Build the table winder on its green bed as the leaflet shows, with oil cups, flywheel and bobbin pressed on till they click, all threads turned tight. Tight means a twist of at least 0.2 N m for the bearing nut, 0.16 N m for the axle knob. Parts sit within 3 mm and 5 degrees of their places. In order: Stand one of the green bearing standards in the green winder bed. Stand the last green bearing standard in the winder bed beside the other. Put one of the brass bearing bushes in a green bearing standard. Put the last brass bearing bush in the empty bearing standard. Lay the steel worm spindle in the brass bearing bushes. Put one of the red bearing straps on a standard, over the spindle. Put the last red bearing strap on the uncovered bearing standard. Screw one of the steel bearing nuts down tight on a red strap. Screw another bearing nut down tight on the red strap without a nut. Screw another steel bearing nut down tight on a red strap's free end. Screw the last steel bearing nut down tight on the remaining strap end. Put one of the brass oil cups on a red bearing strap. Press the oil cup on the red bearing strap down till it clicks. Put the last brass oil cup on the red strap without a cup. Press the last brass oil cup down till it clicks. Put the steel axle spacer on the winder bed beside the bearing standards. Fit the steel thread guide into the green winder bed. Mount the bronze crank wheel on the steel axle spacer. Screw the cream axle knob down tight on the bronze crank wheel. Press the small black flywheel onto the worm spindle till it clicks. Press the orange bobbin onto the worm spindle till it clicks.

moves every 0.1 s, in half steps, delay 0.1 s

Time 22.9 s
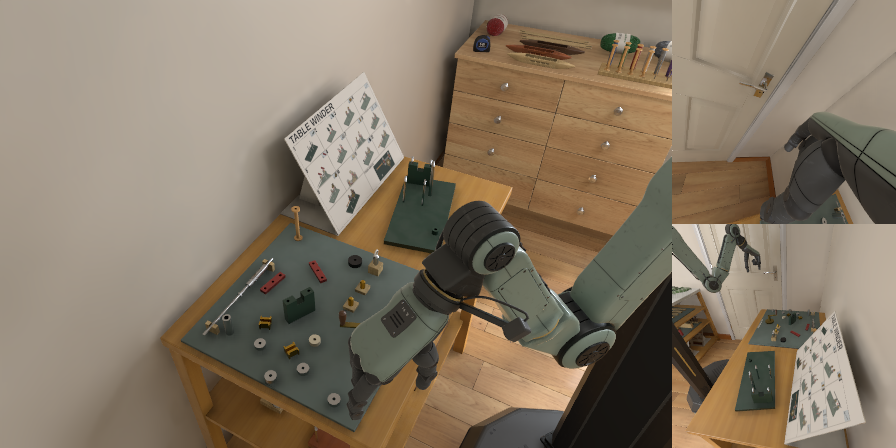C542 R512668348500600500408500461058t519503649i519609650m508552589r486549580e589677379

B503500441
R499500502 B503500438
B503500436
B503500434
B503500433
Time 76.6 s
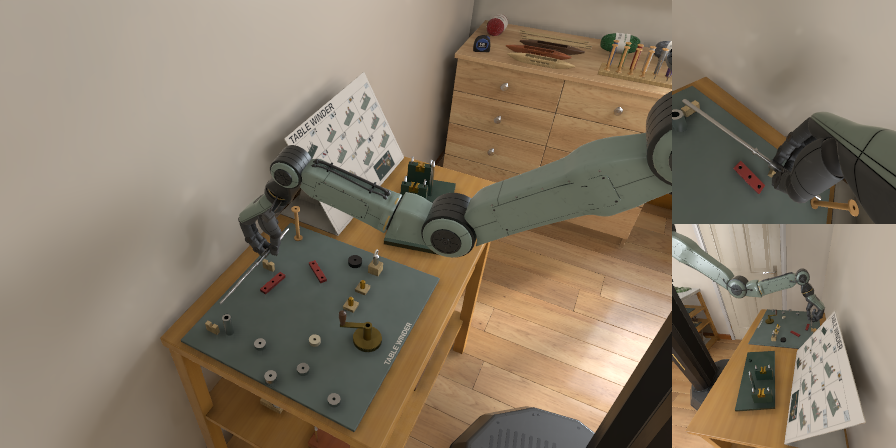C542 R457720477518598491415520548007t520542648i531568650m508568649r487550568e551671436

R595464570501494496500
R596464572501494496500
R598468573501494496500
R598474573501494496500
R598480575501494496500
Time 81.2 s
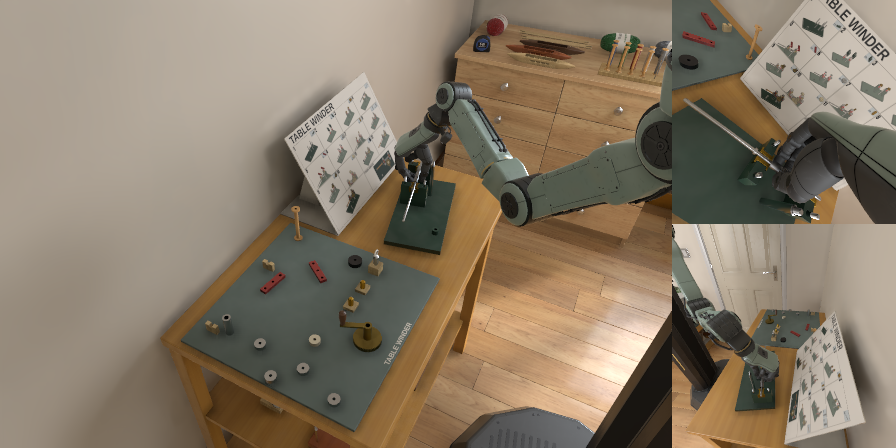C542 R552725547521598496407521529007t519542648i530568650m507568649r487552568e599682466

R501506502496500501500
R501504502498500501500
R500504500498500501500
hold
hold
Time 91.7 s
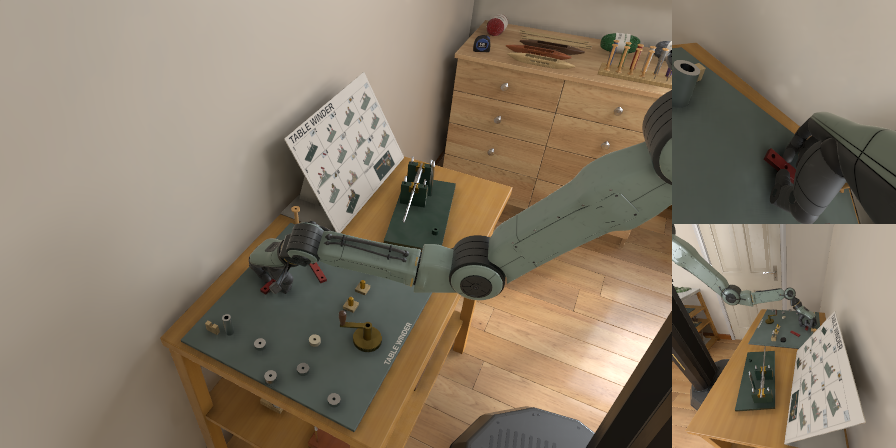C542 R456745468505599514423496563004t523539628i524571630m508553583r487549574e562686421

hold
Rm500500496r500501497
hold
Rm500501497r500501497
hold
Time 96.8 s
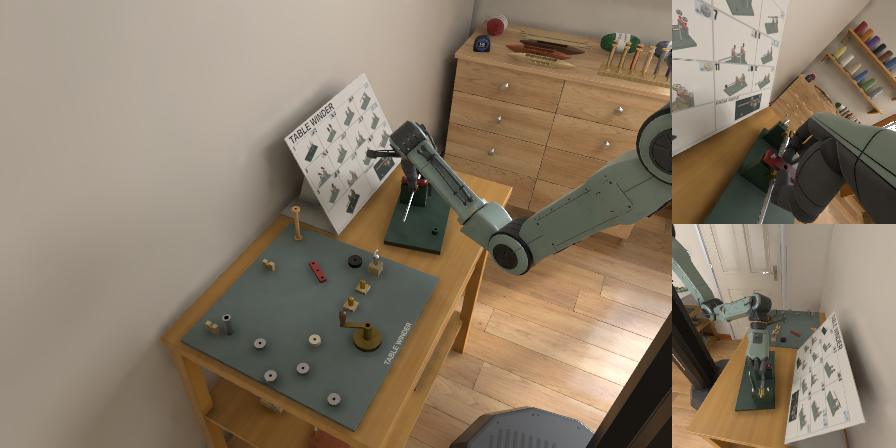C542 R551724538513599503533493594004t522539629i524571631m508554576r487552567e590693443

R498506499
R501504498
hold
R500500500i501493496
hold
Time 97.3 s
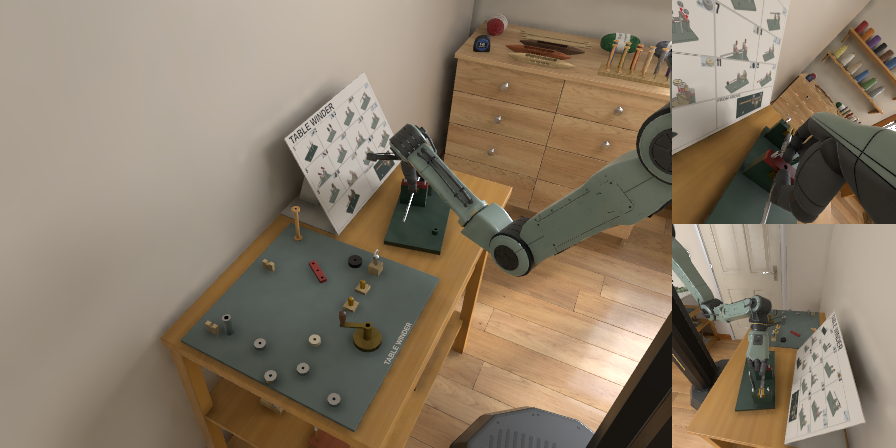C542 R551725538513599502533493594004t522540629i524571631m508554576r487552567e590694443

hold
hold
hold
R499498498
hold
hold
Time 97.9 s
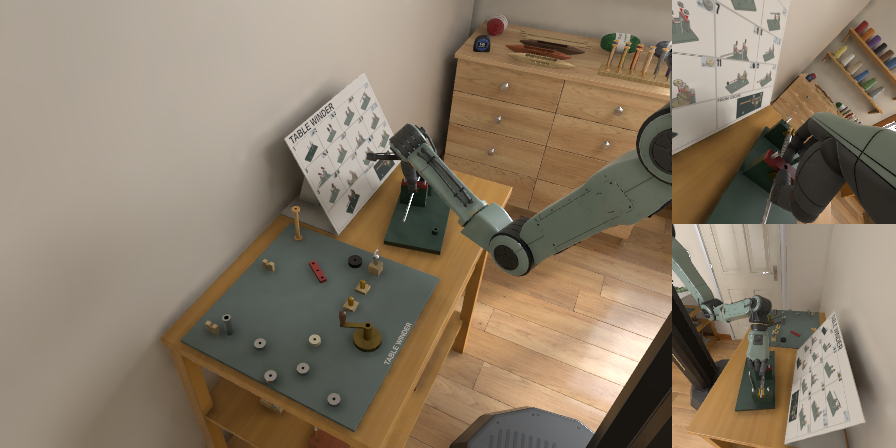C542 R551725538513599503533493594004t522540629i524572631m508554576r487552567e590694443

Rt501505498i501494497
R501498498t500502499i500497499
Rt500499500i500501500
R501498498
Rt500499500
R501496498t500499500i500501500
R500490500t500497500i500502500
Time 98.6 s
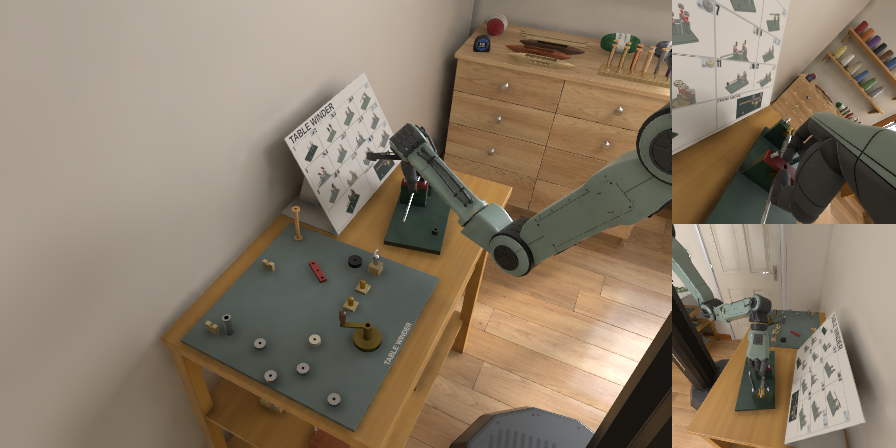C542 R551725538513599503533493594006t522538629i524574631m508554576r487552567e590694443

R500484500t500494500i499507499m500499503r500499502
R500474500m500499507r500497507
R500464500m500498509r500497509
R500464500i500501500m500500507r500498508
R500472500m500500506r500500505
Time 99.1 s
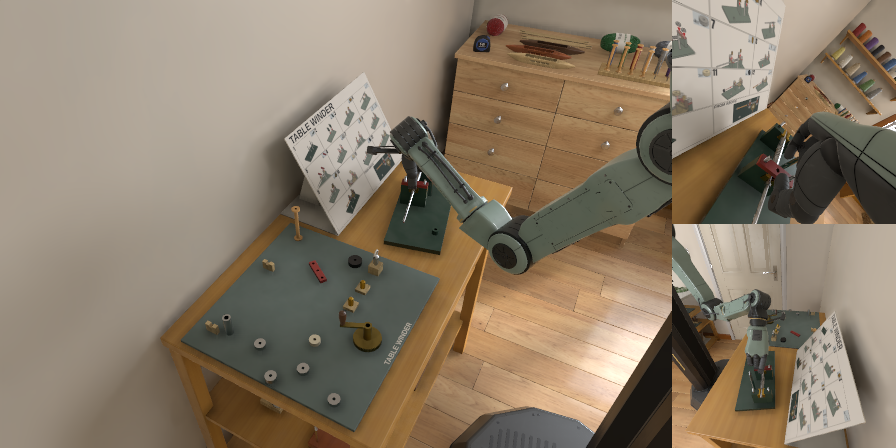C542 R551719538513599503533493594014t522533629i523580630m508552583r487549573e589693444

R500484500r500500503
Rr500500502
hold
Rm500500501
R498500499500498500500t500499500i499501500
R489500489500492500500
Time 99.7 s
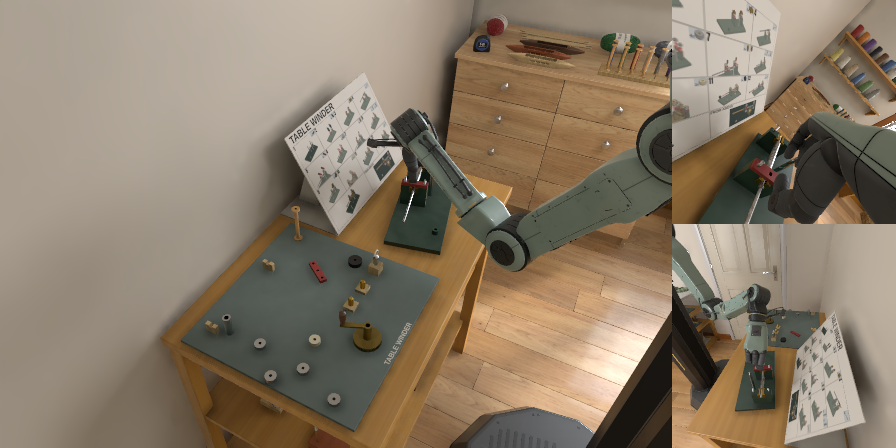C542 R551715538513599503533493594015t522532629i523580630m508552589r487548579e588692445

R475500477500484500500t500499500i500501500
R463498467500476500500
R457498461498468499500
R452498456498462499500
R451500453500456500500
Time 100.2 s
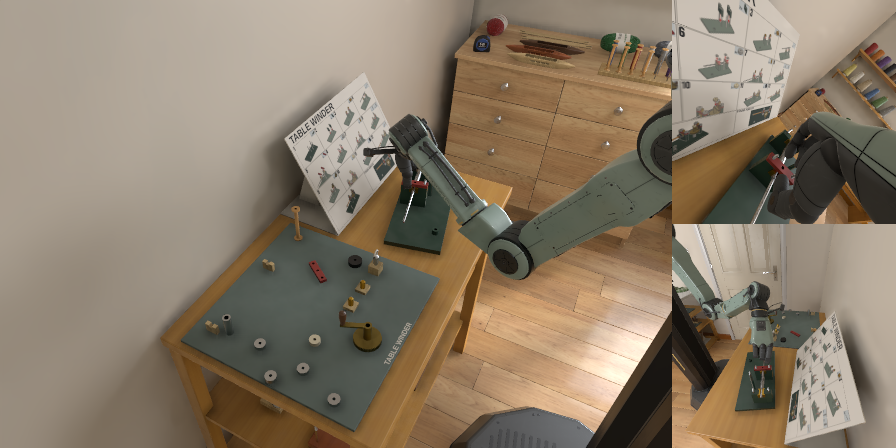C542 R542715530513599505511494599016t522532629i523582630m508552590r487548579e589695438

R453500454500452500500
R452500456498452499500
R453502458498452501500
R455504459499452502500
R459504460500452500500
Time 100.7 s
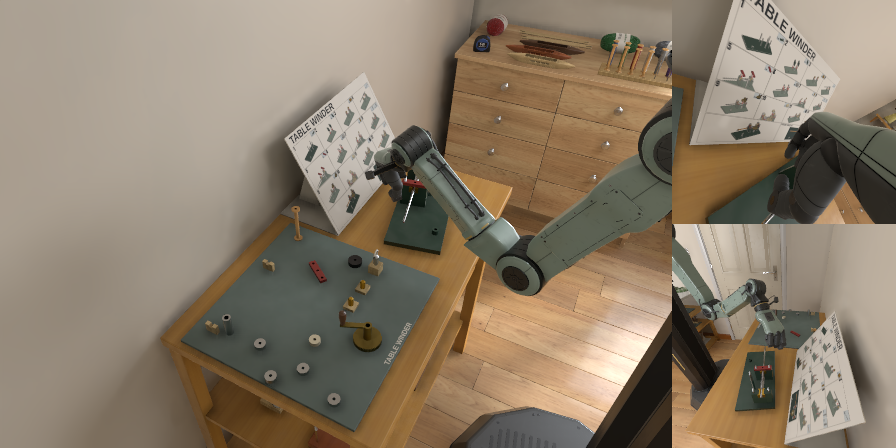C542 R528715518510599510466494594016t522532629i523582630m508552590r487548579e593699432

R459504462498452499500
R458504464498452501500
R461506462499450502500
R463506463499450502500
R460506464498452501500
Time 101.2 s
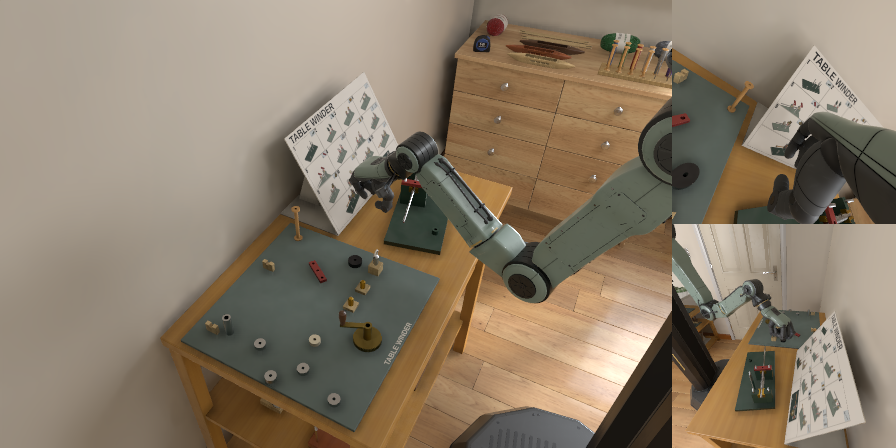C542 R517717507505599514426494567016t522532629i523582630m508552590r487548579e595700429

R460508464498452499500
R460508464498452499500
R458508464498452501500
R459510462499452502500
R459510462500452500500
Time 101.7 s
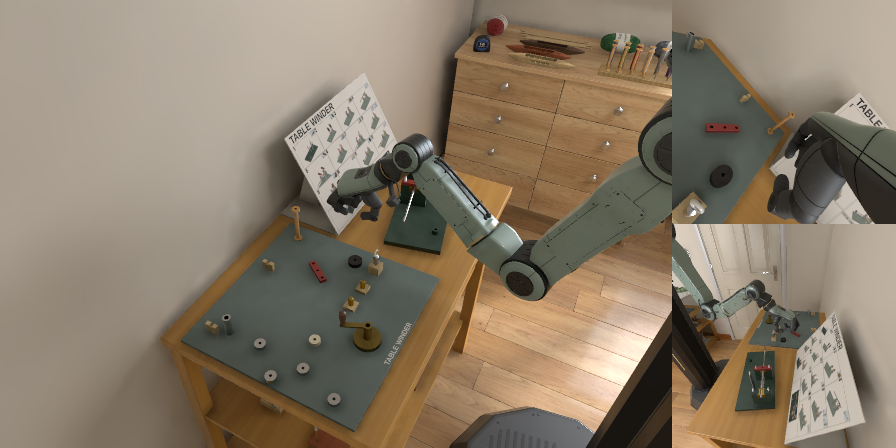C542 R506718498500599515405495532016t522532629i523582630m508552590r487548579e593699431

R457512461498452499500
R455512461498452499500
R455512461498454499500
R457514461498460501500
R460512464499466502500
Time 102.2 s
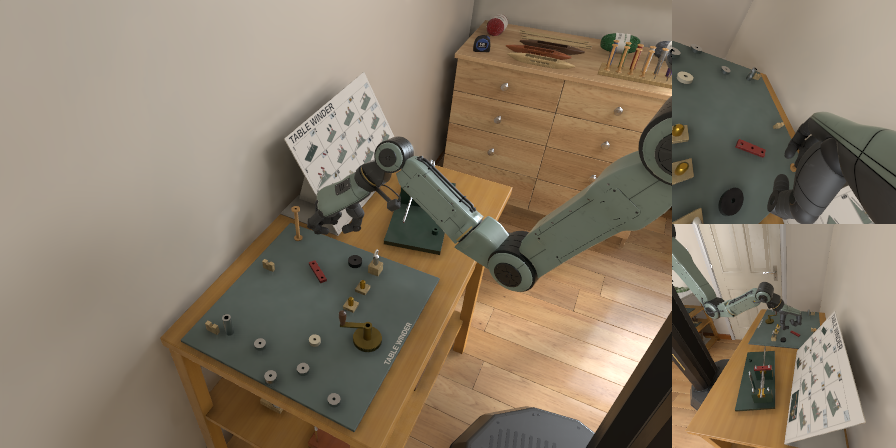C542 R492722485494599513402496482016t522532629i523582630m508552590r487548579e585695436

R463510467500470500500
R469510471500474500500
R475508477499482502500
R480506482498488501500
R488504490498492499500
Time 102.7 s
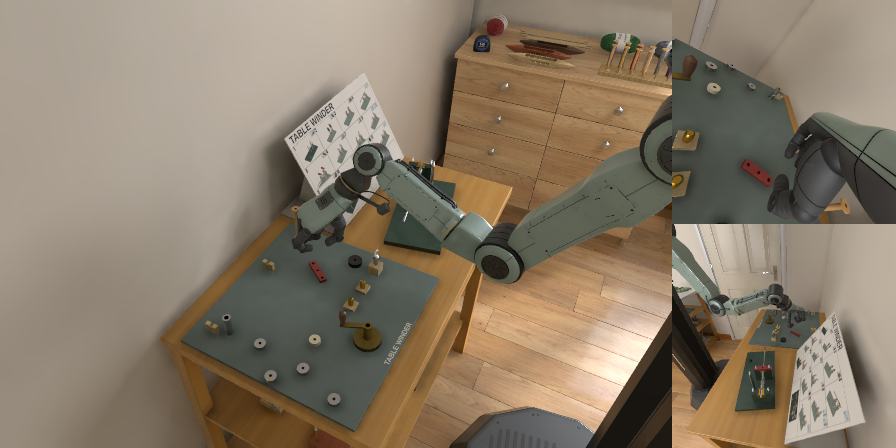C542 R483725477490599512409496459016t522532629i523582630m508552590r487548579e579691437

hold
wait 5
R499500502
hold
hold
hold
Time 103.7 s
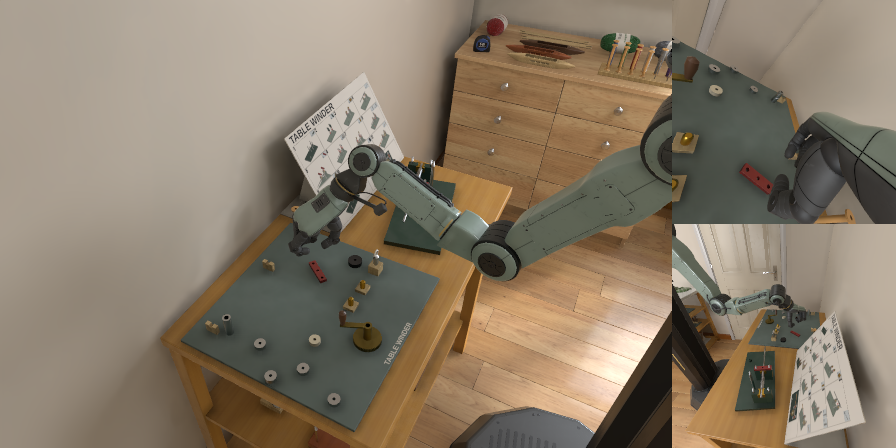C542 R482725477490599511410496457016t522532629i523582630m508552590r487548579e579691438

R502514501
R502530499
R501544498
R500548500502502501500
R500548500
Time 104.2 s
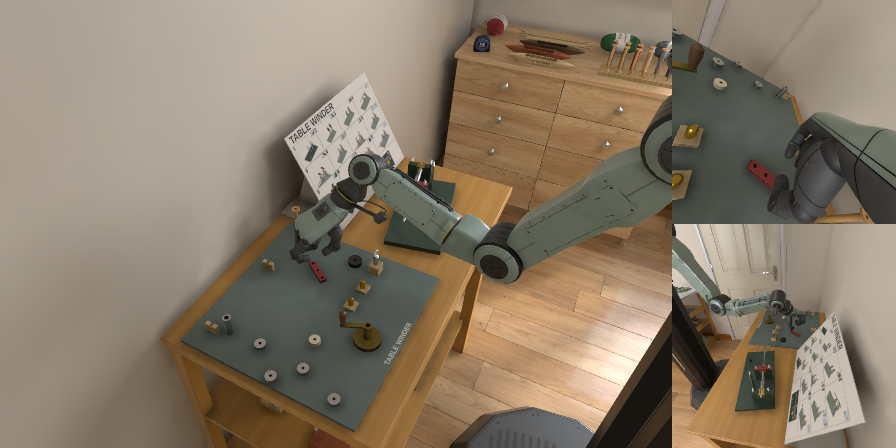C542 R482734477491599511410496458016t522532629i523582630m508552590r487548579e580692436

R501546498
R501540498499500502500
R500532500
R500522500
R500514500
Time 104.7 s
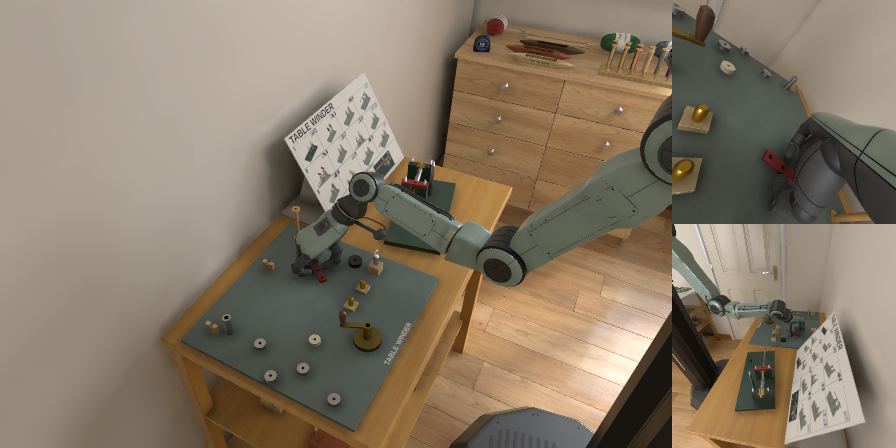C542 R482744477490599511409496458016t522532629i523582630m508552590r487548579e581693435

R500508500
hold
hold
Rt500503500i500497500
Rt500505500i500495500
hold
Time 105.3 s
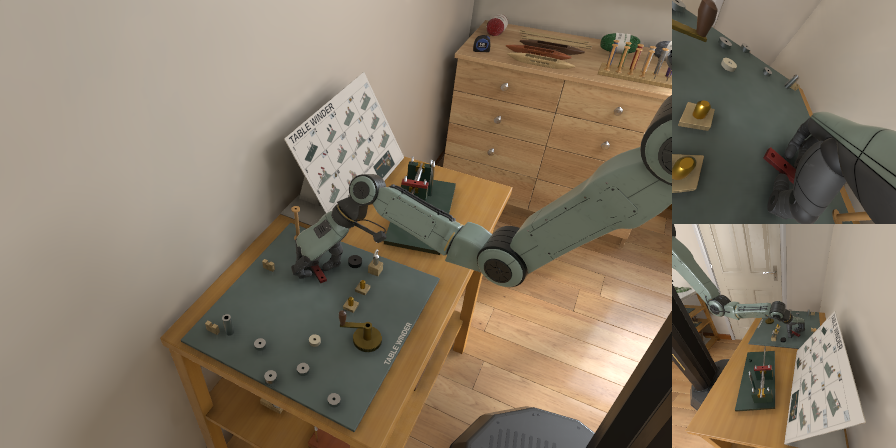C542 R482745477490599511409495458014t522533628i523580630m508552590r487548579e582693435

Ri500496501
Ri500496501
Ri500496501
Rt500502500i500495500
R504504501t500503500i500495500
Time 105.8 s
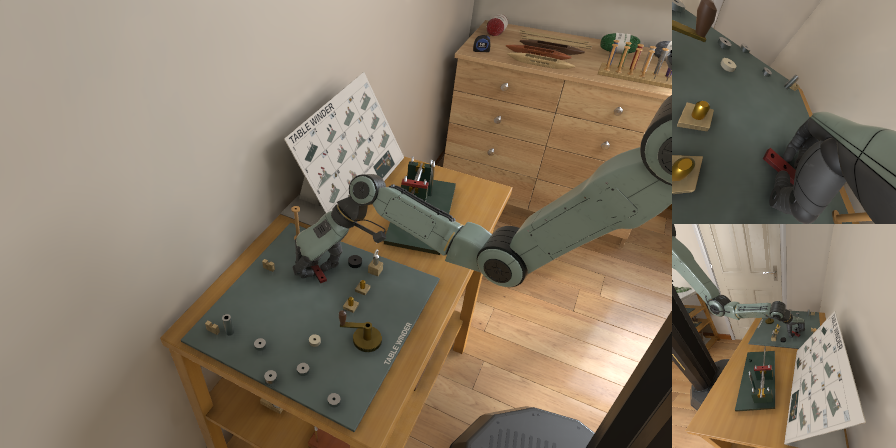C542 R482745477490599511409495458007t522537628i524573630m508552590r487548579e581693435

Rt500501500i500495500
Rt500499500i500499500
Rt501502499i501498499m500500498r500500498
Rt501505497i501496497m500499496r500500496
Rt501506498i501495498
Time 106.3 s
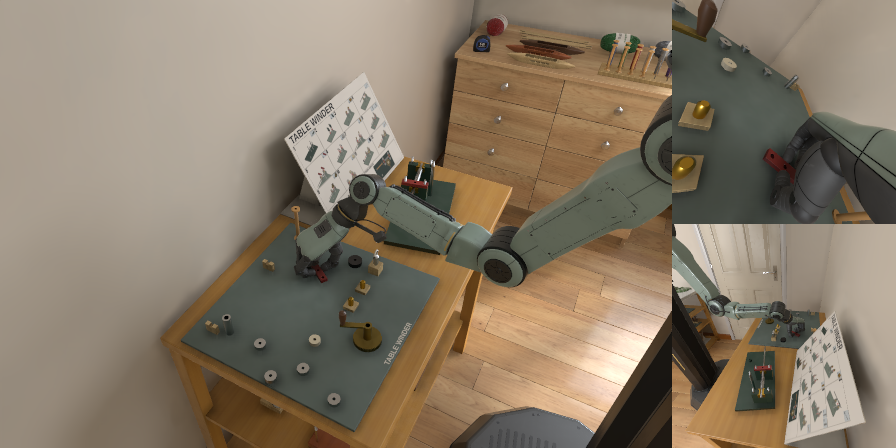C542 R482745477490599511409495458005t522538628i524572630m508552588r487548578e582693435

Rt501506498i501494498m500500496r500500496
Rm500500496r500500497
R501502498m500500496r500500497
Rm500500496r500501497
Rm500500496r500501497
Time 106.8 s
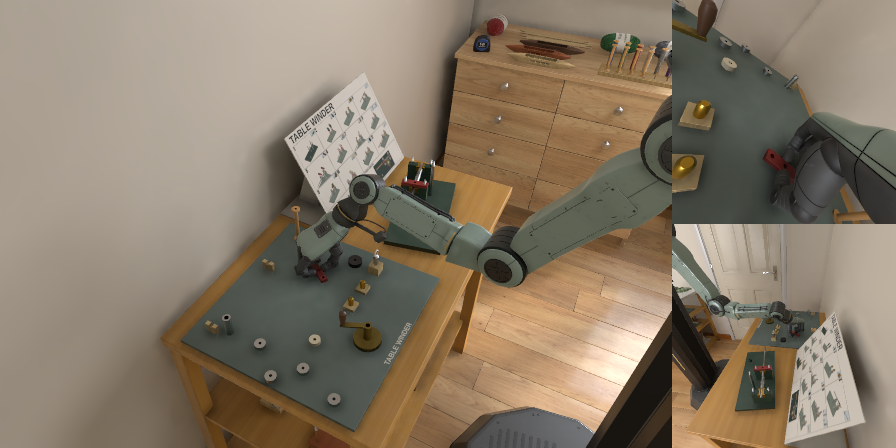C542 R482745477490599511409495458004t522539628i525571630m508551581r487549572e582693435

hold
Rm500501497r500501497
hold
hold
Rm500502499r500502499
R500502500
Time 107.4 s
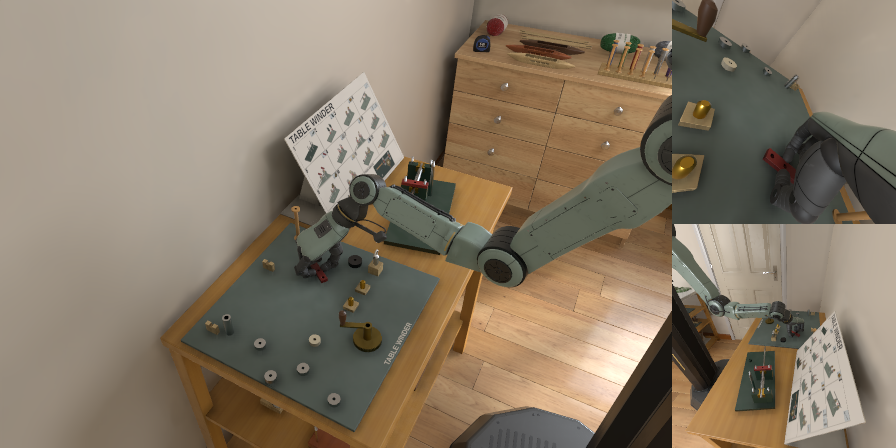C542 R482745477490599511409495458004t522539628i525571630m508553576r487551568e582693435

R500494500
R500480500
R508464508500502500500
R522450525500506500500
R540448544500518500500
R552456558500532500500
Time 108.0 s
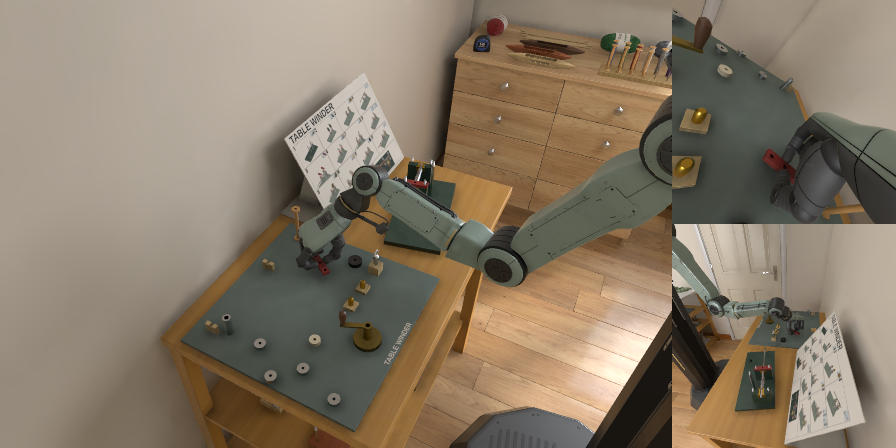C542 R486736480490599512408495462005t522539628i525571630m508554576r487552567e584694436

R557466564500542500500
R557470565501548498500
R554474561499550498500
R549476557500548500500
R549478555501548498500
